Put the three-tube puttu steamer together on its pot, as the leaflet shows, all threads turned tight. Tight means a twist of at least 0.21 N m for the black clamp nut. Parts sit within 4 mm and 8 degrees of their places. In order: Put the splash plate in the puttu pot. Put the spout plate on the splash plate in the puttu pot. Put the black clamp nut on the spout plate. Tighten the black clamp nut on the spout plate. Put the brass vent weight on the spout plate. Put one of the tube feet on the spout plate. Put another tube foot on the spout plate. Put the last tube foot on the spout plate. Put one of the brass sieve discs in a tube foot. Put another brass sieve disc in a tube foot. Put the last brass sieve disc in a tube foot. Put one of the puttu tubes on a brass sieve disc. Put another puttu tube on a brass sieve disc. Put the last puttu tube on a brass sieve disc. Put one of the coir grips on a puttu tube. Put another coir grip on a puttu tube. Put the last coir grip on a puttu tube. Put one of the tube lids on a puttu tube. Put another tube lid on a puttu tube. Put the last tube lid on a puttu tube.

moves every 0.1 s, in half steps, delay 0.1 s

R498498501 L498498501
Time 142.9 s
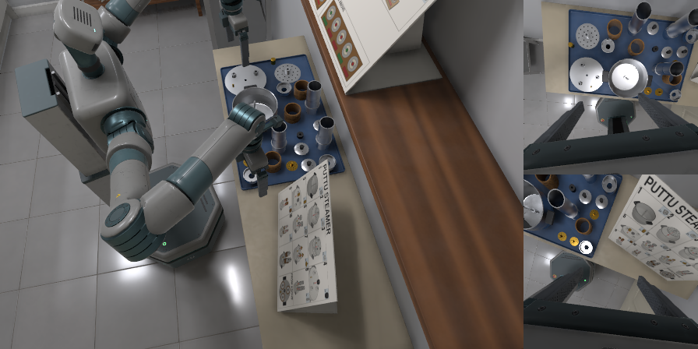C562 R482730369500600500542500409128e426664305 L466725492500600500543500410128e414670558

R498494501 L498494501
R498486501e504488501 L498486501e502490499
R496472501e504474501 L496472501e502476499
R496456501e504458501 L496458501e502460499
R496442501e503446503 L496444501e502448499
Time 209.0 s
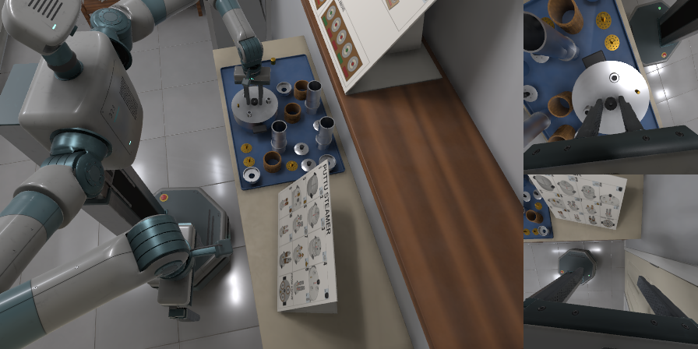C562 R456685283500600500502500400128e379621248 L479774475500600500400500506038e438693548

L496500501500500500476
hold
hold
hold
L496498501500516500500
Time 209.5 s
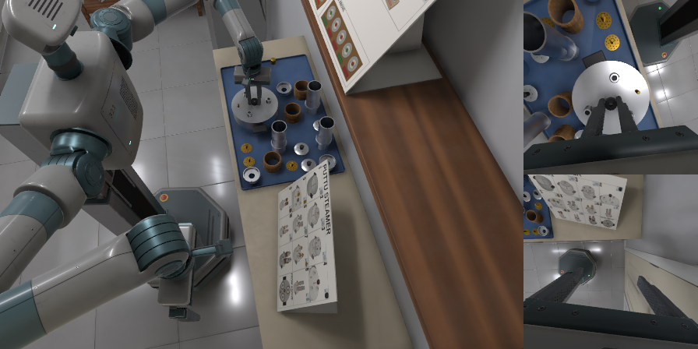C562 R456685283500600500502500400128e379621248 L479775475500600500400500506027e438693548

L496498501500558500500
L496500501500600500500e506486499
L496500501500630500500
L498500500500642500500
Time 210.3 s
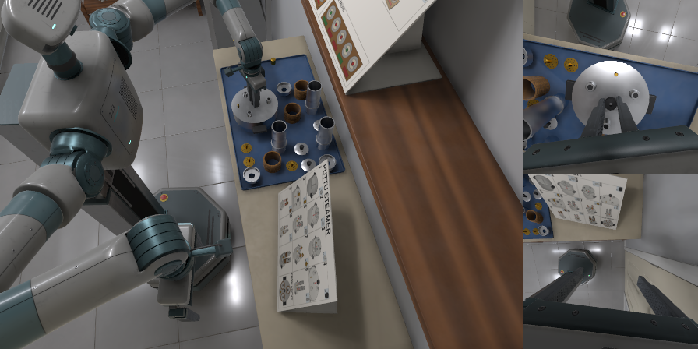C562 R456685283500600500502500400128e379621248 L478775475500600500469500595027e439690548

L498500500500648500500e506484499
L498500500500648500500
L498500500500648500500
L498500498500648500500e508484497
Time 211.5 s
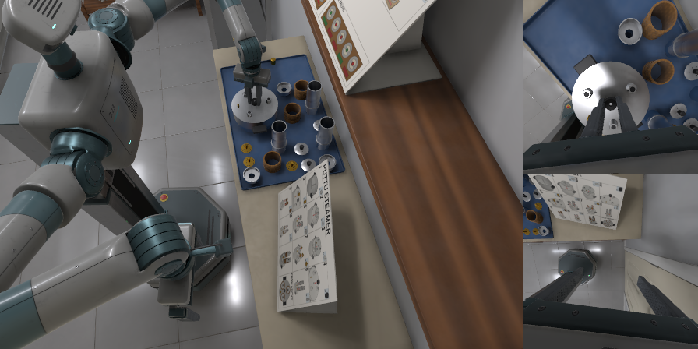C562 R456685284500600500502500400128e379620248 L479775475501600500588499452027e441683547

L496500499500648502500
L496500499500638500500e511482492
L496500499500610500500
L496500499502582500500
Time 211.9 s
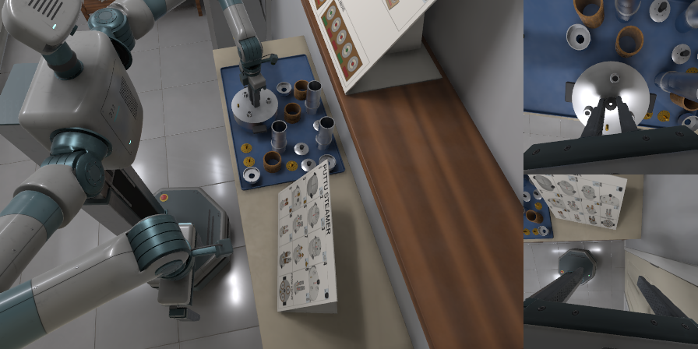C562 R456685283500600500502500400128e378621248 L479775475500600499532499405027e442680547

L496498499502562500500
L496498499502552500500
L496498499500550500500
L496498499500560500500
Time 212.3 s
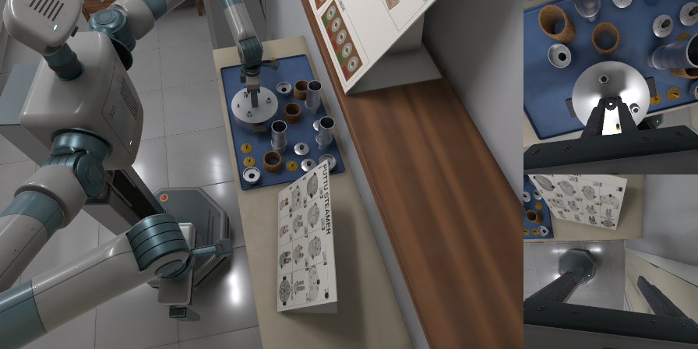C562 R456685284500600500502500400128e378621248 L479775475500600500501500400027e442679547

L496498499500588500500
L496498499502604500500e511486492
L496498499502596500500
L496498501502576500500
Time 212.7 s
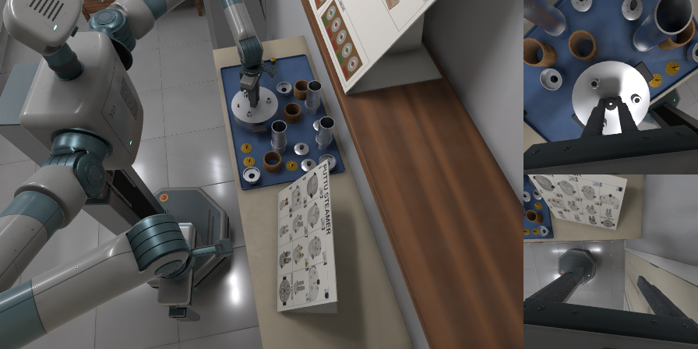C562 R456685283500600500502500400128e378621248 L479775475500600499454500411027e443678546

L496498501502560500500
L496498501500554500500
L496498501500550500500
L496498501500544500500
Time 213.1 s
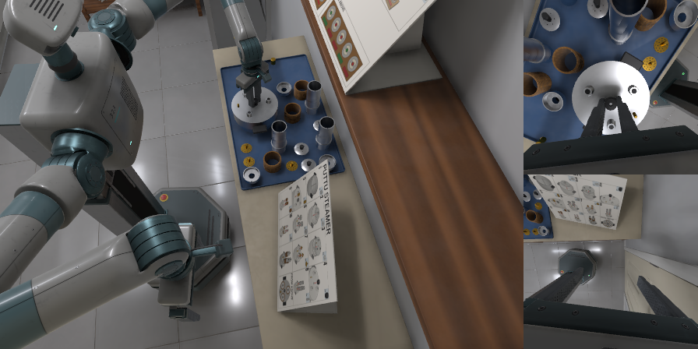C562 R456685283500600500502500400128e378621248 L479775475500600500431500427027e443677546

L496498501500530500500
hold
hold
hold
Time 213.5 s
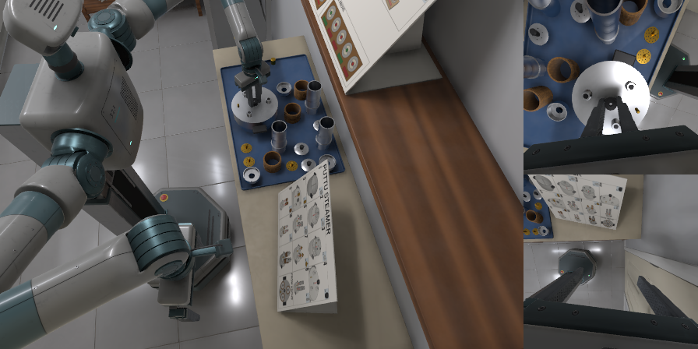C562 R456685283500600500502500400128e378621248 L479775475500600500420500440027e443677546

hold
L496498501500498500512
hold
hold
hold
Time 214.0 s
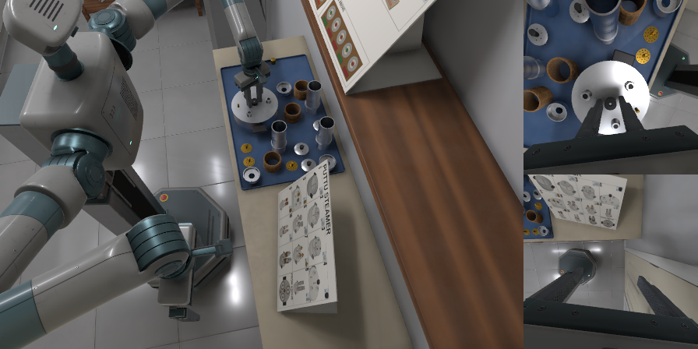C562 R456685283500600500502500400128e378621248 L478775475500600500420499440039e443677546

L498500502500498500500
L498500502500464500500
L498498500500422500500e500504500
L498498500500382500500
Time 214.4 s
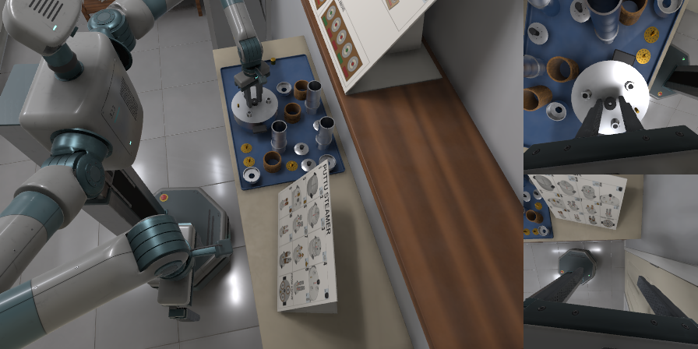C562 R456685283500600500502500400128e378621248 L478775475500600500422499437039e443677546

L498498500500362500500
L498500500500356500500
L498498500500354500500e498512500
L498498500500352500500
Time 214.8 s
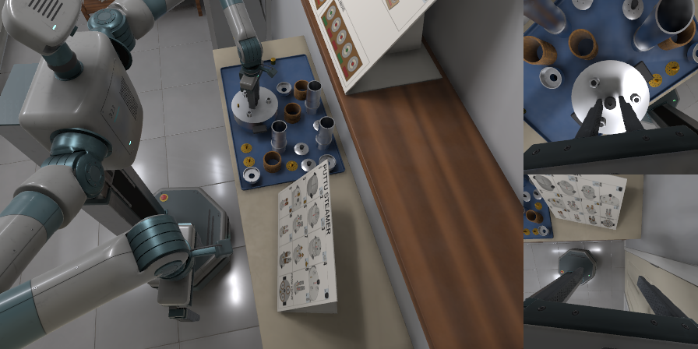C562 R456685283500600500502500400128e378621248 L478775475500600500487500401039e442679547

L498498502500352500500
L498498502500352500500
L498500502500352500500e496514503
L498498500500352500500
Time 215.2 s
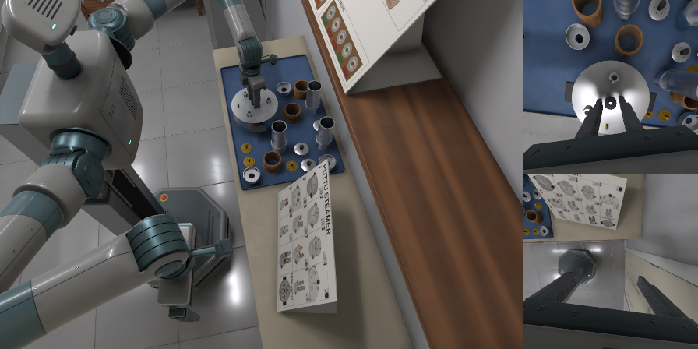C562 R456685283500600500502500400128e379620248 L478775475500600500562500422039e441682547

L498498500500352500500
L498498500500352500500
L498500500500352500500e496518501
L498498502500352500500
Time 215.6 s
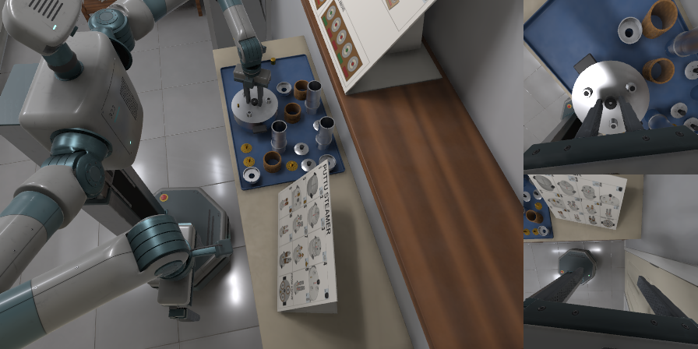C562 R456685283500600500502500400128e379621248 L478775475500600500599500490039e441684547

L498498500500352500500
L498498500500352498500e496514501
L498500500500352498500
L498498502500352500500
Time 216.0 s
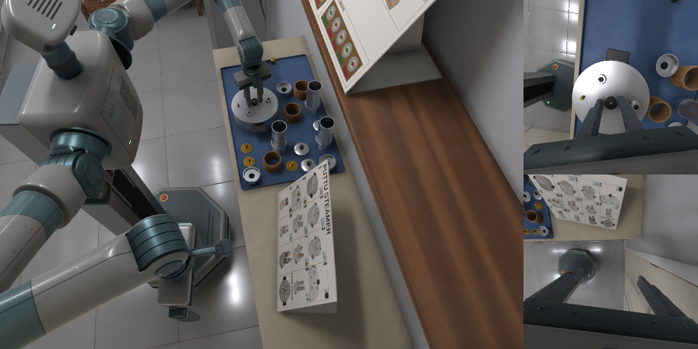C562 R456685283500600500502500400128e379620248 L478775475500600500577500564039e440687548

L498498500500352500500e498512500
L498498500500352500500
L498498500500352500500
L498498500500352500500e498516498
